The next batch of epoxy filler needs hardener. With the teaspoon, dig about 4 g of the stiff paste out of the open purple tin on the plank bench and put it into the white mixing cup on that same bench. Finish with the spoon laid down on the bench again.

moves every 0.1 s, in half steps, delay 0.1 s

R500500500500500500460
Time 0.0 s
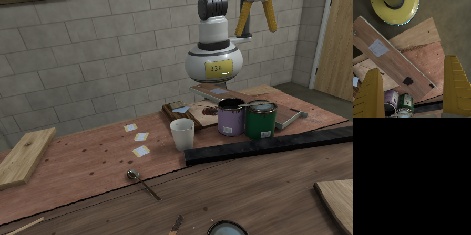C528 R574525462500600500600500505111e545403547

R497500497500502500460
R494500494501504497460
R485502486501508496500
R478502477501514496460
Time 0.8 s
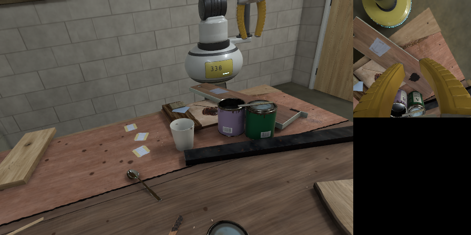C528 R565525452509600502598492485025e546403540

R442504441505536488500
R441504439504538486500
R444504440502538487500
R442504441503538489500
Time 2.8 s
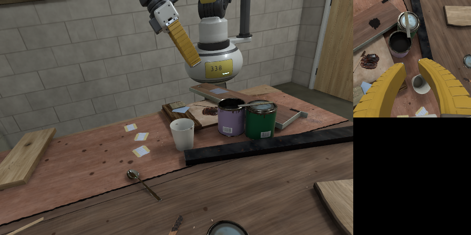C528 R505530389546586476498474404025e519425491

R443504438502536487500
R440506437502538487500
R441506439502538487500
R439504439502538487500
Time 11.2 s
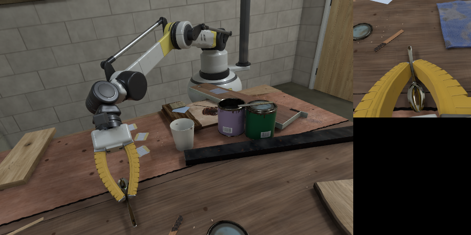C528 R461581325526564427409491460004e499517465

hold
R497496511500496500500
R495490525501492502500
R490480547503484501500
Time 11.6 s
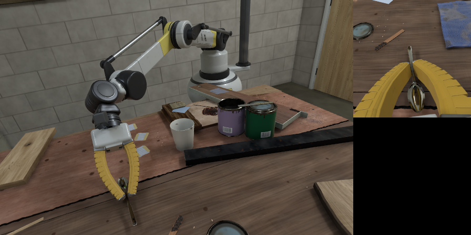C528 R460580327527564428410491458004e499515466

R485472567505474503500
R481466586508468504500
R478464597509462503500
R479462599510460505500
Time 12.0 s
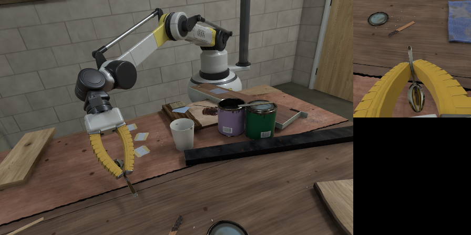C528 R456574343539568438421491440004e494507472

R479466594511460507500
R481468594511458509500
R482470589511460509500
R480472584511460509500
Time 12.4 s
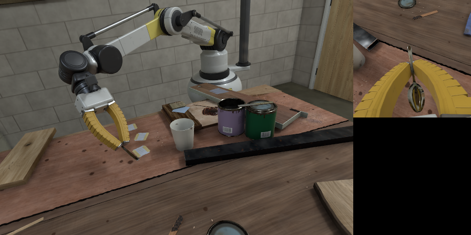C528 R452567362549574455440491420004e490504477

R481474581510460512500
R482476577510460512500
R483478574508460512500
R484480570509460514500
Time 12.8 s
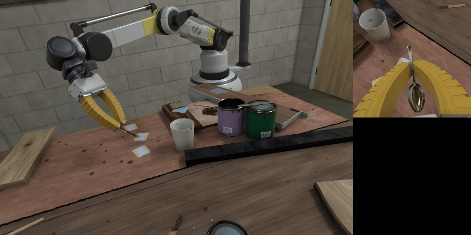C528 R448562378553581473464492407004e488504479

R484482568507460515500
R486482563507460515500
R486484561505460515500
R487486559505460515500
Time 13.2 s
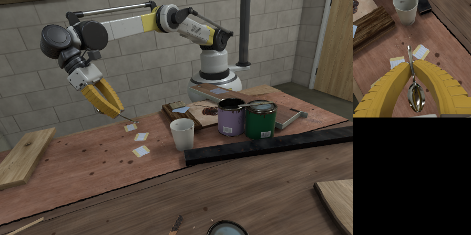C528 R445559391549587490492493401004e488500480

R488486554502460514500
R486488550502460514500
R488490548502460512500
R489492545500460513500
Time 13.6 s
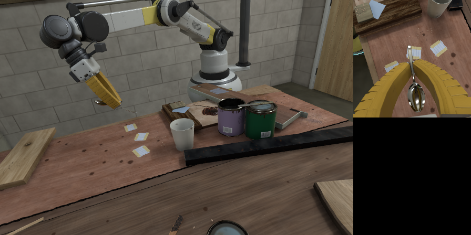C528 R442556402542591503520494402004e490494482

R490492543500460513500
R490492541499460511500
R490494537499460509500
R490498535499460509500
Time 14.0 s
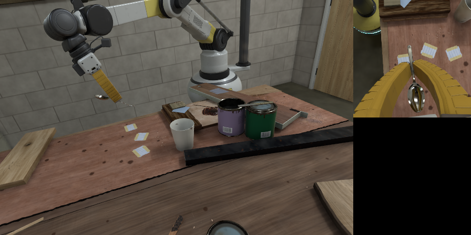C528 R440555410533594512547494412004e493487485

R492496534498460507500
R492498530497460505500
R492500528499460504500
R493500525501458504500
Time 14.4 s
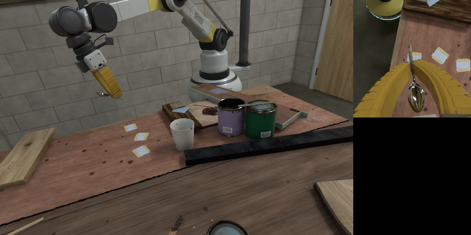C528 R439555416524595518570495429004e496482488

R493500523501460502500
R495502523503460501500
R496504520504458501500
R497504516506458500500
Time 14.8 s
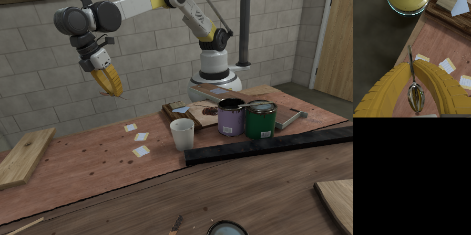C528 R437555421517595525588497452004e498479488

R495504516508460498500
R497504516510460499500
R495506512510462499500
R497508509513462500500
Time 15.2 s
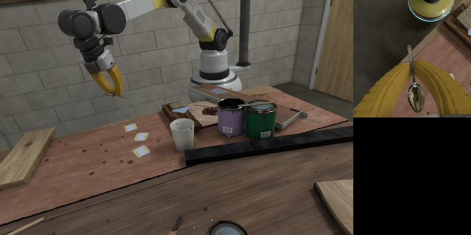C528 R436556424510593535598498479004e499480487

R497508509513462500500
R499506509515462502500
R496506508517462501500
R495508506518464503500
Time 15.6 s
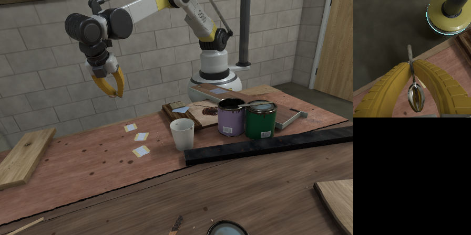C528 R436558426498589545600499506004e502480484

R497508505518464505500
R497508505518464505500
R499508503521464506500
R497508503521466506500
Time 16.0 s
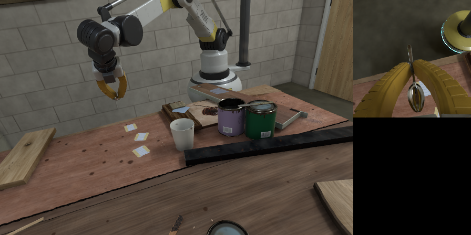C528 R435559427483582554595499531004e505481482

R499508503519466507500
R496508501519464507500
R498508501519464507500
R500506500518468505500
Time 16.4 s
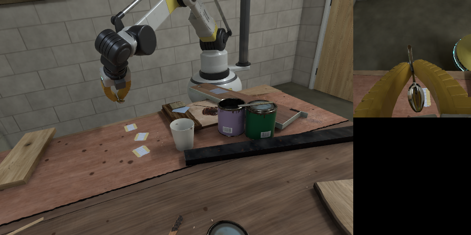C528 R434561427465573558584498554004e509480480

R500506500516474505500
R499504498512480505500
R497504499507488502500
R498500501503494501500
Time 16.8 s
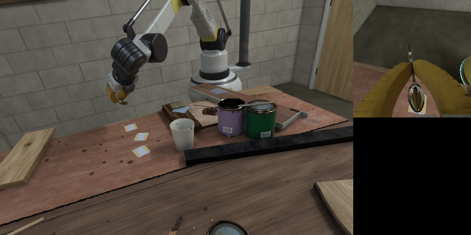C528 R434562427454567558576495565004e512479479

R500502500
hold
hold
R492510496
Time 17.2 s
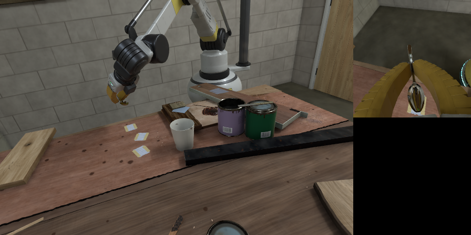C528 R434562427453567558575495566004e512479479

R481522493501502497500
R465542488
R453558483501504497500
R445568479502504499500
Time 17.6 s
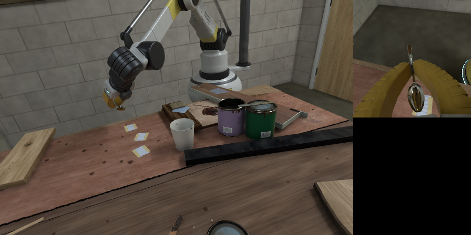C528 R428570425455567559576493565004e507487475

R443570480503504497500
R455556485501504497500
R466546492
R482532497500500500500
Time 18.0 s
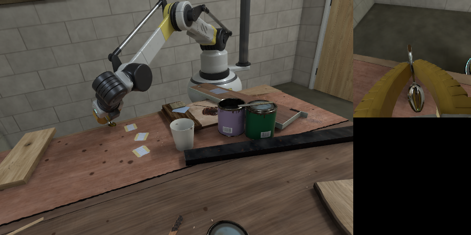C528 R418582422459567562578491562004e500503470

R494522500
R498514501
R498508501500500500513
hold
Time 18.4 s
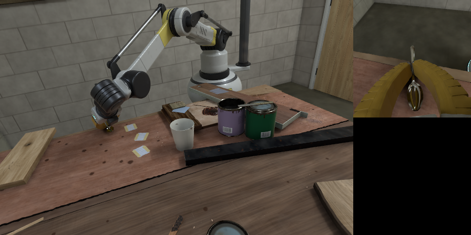C528 R418585422458566562578491562003e499506469

hold
hold
hold
hold
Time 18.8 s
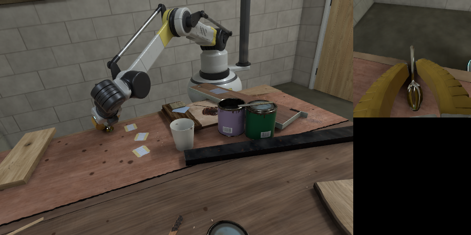C528 R418585422458566562578491562016e499506469

R497498499
R497490499
R499480503498500501500
R501472504494498502500
R500476508484496503500
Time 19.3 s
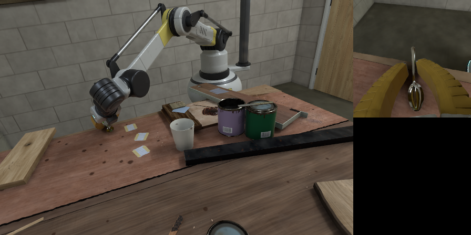C528 R417583422458567562578492562017e500502470

R500486513476494505500
R499494517470492505500
R500502519464490505500
R500504521462490506500
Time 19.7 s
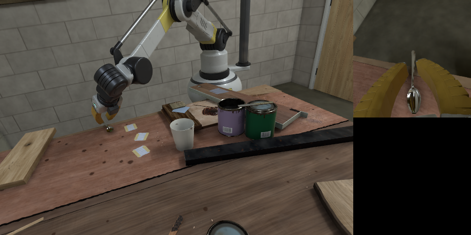C528 R417580424453575547575505566017e503486479

R500504521462490506500
R499504517464490505500
R498504520462492506500
R500502521462492506500
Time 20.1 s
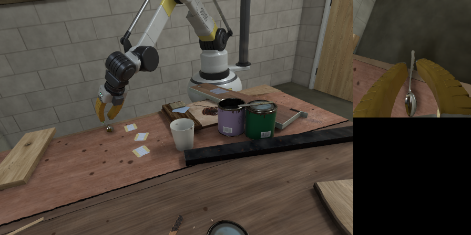C528 R417581428447582523569526567017e506472490

R500502519463490508500
R499504517463490508500
R499504517462490506500
R498504515462490506500
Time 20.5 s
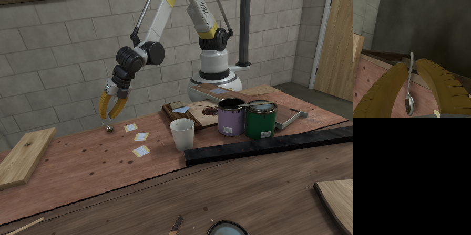C528 R417582432443582497563547562017e508464499

R497506511464490505500
R496510508464490505500
R495510504464490505500
R495510504462490506500
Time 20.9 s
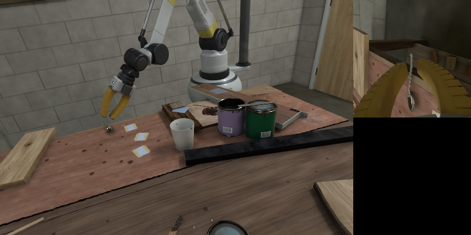C528 R416584435441575472557564551017e506463505

R495510504462490506500
R495510504462490506500
R495510504464490507500
R495508506466492506500
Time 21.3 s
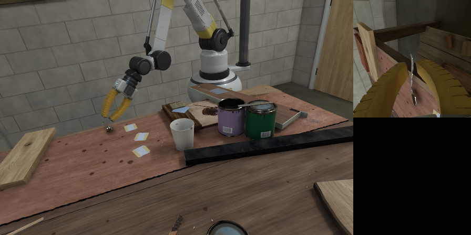C528 R415585435440562449551578536017e498466506

R495508506468492506500
R497506503476494503500
R496504501484496501500
R498502501492496500500
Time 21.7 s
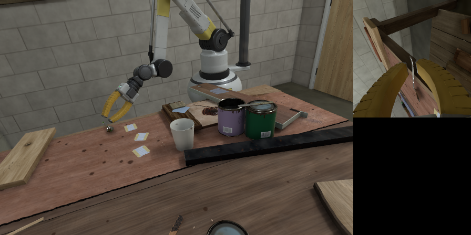C528 R414587436441548435547586521017e491472505

hold
R502500499500500500500
R502500499
hold
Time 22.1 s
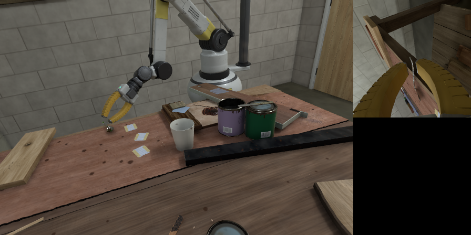C528 R414587436441547434546586520017e490473505

hold
R497502497500496500500
R494506494500494500500
R488510489500494500500
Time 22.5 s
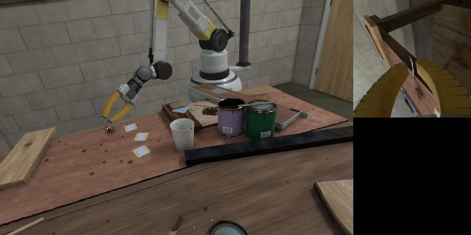C528 R414588436443547433546586521017e489473505

R487512485500494500500
R487514485500494500500
R488514487
R493508492
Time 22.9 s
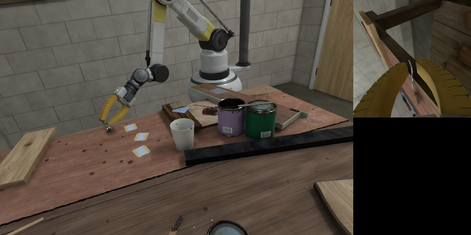C528 R411590433445547431545586522017e487477504

R496504495
R497502497
hold
R500500500
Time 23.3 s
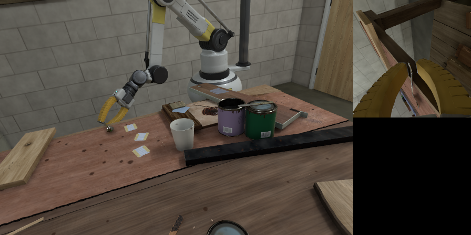C528 R410591432445547431545586522017e486477504

R503500501500500500482
hold
hold
hold
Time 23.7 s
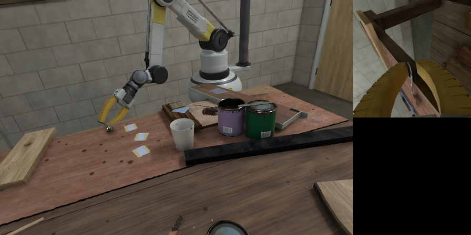C528 R411591432445547431545586522017e486477504

hold
hold
hold
hold
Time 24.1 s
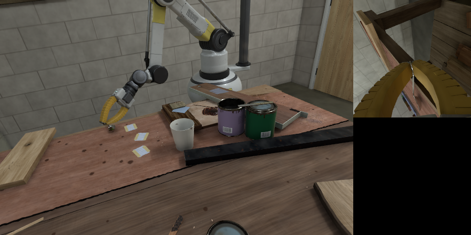C528 R411590432445546430545586522000e486477504

hold
R499502498
R499498498
R499492498
R501482497
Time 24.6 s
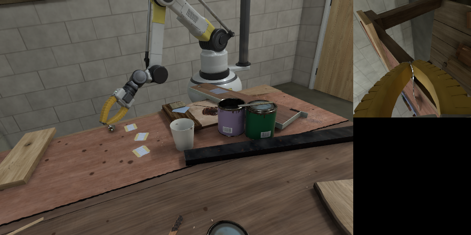C528 R411590432445547431545586522000e487476504

R503470497
R508458491
R512452484
R516450476
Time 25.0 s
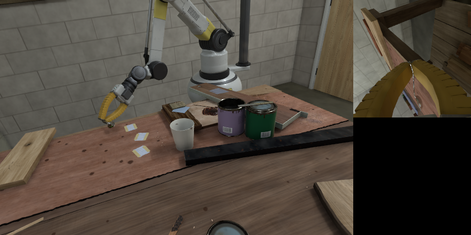C528 R412583431445547431545586523000e492470507

R514458479
R510472486
R506486492
R503496497
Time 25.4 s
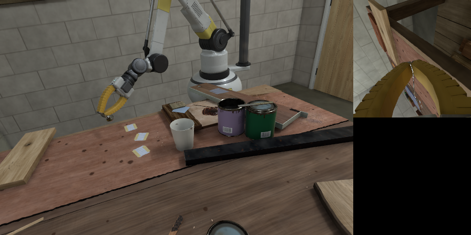C528 R414576427445547431545586523000e497466508

hold
hold
R506496498501500502500
R513490496503498503500
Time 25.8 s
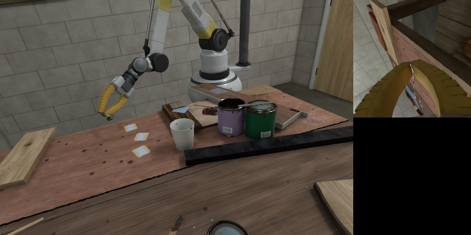C528 R414576427445547431545586522000e498466508

R527480492504494507500
R536472489507492508500
R549462483508488512500
R562454476509486516500
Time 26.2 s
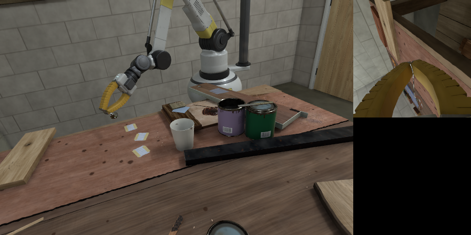C528 R420571425446547430540588528000e504461509

R572446475510484520500
R581440472513482521500
R587436471513480523500
R585436471513480523500
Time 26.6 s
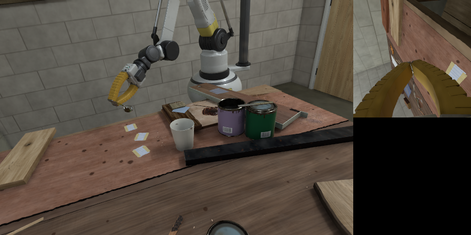C528 R436560420448546428524589540000e518453515

R583440470513482521500
R583442472513480521500
R583448472513480523500
R581454472514478525500
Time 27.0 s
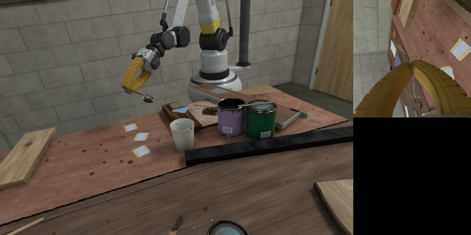C528 R453548414450546426504586551000e531447524

R581462471516478524500
R577470472516478524500
R576478474516478524500
R574484475516476524500
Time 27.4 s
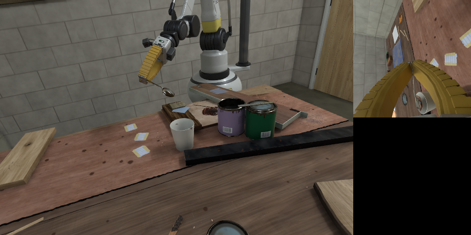C528 R469540409453546425481578560000e539445530

R574486475517476526500
R573488473517476526500
R574488475517476526500
R574488475518476526500
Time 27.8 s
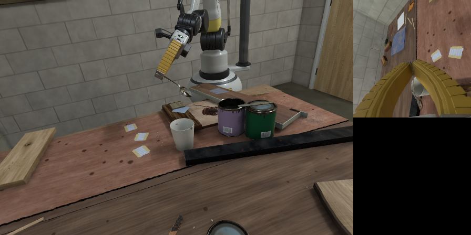C528 R484537404456547423458565563000e542444533

R574488475518476526500
R574490475518478524500
R570492476515480522500
R570494476513482521500
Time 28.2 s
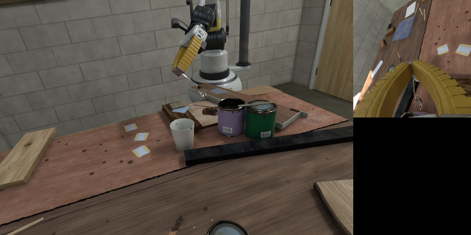C528 R499535399459549423438547563000e544444535

R564498478509484516500
R557500480508488512500
R545502484507492508500
R536504487506494505500
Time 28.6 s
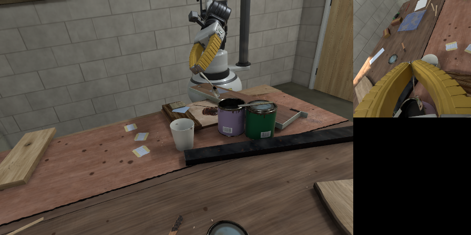C528 R512534395461550423427534559000e545444533

R524504490
R513504496
hold
R504502499
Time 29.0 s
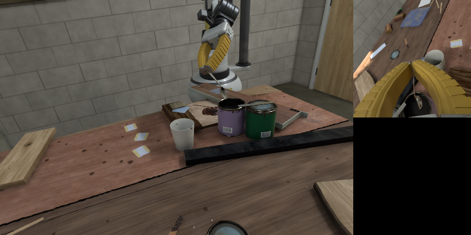C528 R516535393462551423425533558000e545445532

hold
hold
R498506501497500499500
R498516501496500499500
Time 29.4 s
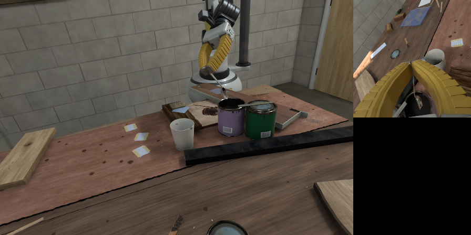C528 R516536393462551423425533558000e545445532

R498530501491502499500
R498542501489504497500
R500546500488504495500
R502542499492502494500
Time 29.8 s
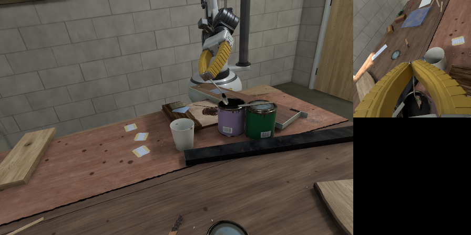C528 R516542393461546420427538557000e545446523

R504536499496502495500
R504532501498502494500
R507528502498504492500
R506528505495504489500
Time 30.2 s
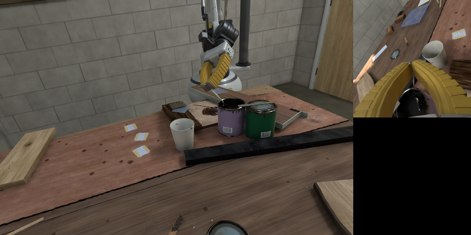C528 R517550393462544419429543556000e545448516

R500526506490506482500
R494524508486510475500
R493520511484512469500
R492516513482512468500
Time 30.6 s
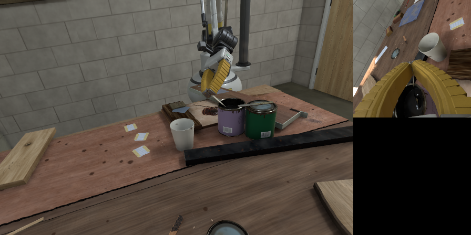C528 R516555394463542417439557556000e544450511

R488510514482512468500
R488504514484512467500
R490498514485510471500
R488492514486508475500
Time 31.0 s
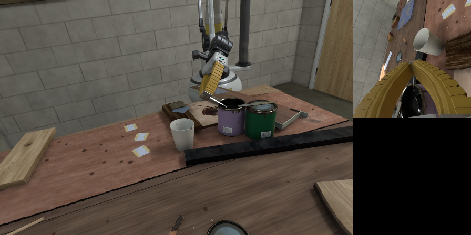C528 R514556397466540415459575552000e542450510

R489478512490506482500
R490466509495504489500
R490456507499504496500
R487458506499506498500
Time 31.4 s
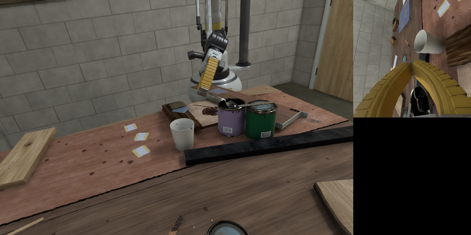C528 R512552399467539414470582549000e542448518

R486474509500514494500
R485492513500522485500
R484506516500528481500
R484514517500530479500
